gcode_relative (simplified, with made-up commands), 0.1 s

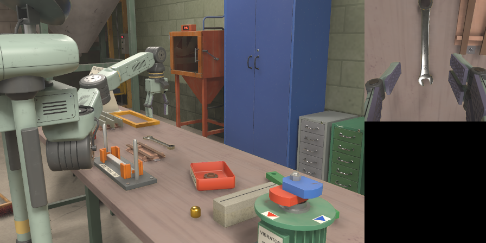R 727 431 138, 0 0 -100, -100 -1 0, 70. Base. Camera -36 -959 469, 52 82 -23, 84 -54 -2

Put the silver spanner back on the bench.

G91 G1 X-0.2 Y-0.1 Z2.7
